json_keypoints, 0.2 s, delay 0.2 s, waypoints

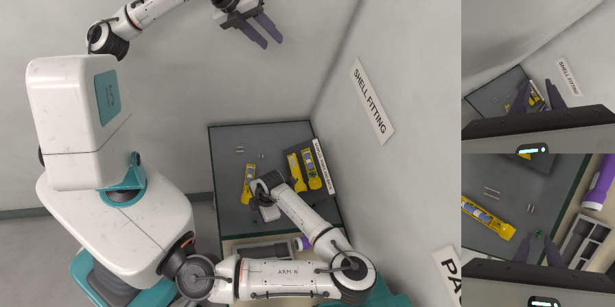R 346 -225 47, -1 0 -100, -53 -85 0, 34. L 616 -2 491, 51 -49 -71, 20 -73 65, 40. Base. Camera -36 -343 1043, 44 30 -85, 63 -78 5
{"right": {"points": [347.0, -225.2, 167.4, 360.6, -202.0, 47.3, 332.3, -247.9, 47.4]}, "left": {"points": [555.0, 56.8, 576.4, 622.3, -23.7, 511.0, 610.2, 20.2, 472.0]}, "base": [0.0, 0.0, 0.000]}

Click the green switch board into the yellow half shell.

{"right": {"points": [347.3, -225.0, 153.0, 360.6, -201.9, 32.9, 332.4, -247.9, 33.1]}, "left": {"points": [554.4, 55.3, 577.1, 622.0, -24.5, 511.0, 609.6, 19.6, 472.3]}, "base": [0.1, 0.0, 0.000]}
